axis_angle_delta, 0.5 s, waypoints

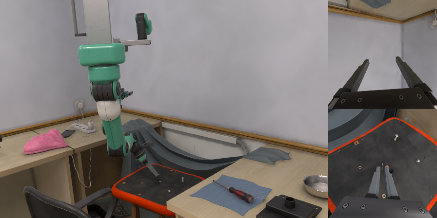R 240 92 677, 53 -9 -84, -12 -99 2, 12. L 172 674 1049, 34 94 -7, -94 34 0, 80. Base. Camera -53 -1433 1399, 22 95 -22, 97 -24 -5

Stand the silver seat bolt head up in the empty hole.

right position: -2.7 -0.4 1.0; rotation: -0.50 0.09 0.86 53.0; gripper: 0.8
left position: 0.0 0.0 0.0
base: 0.0 0.0 0.0
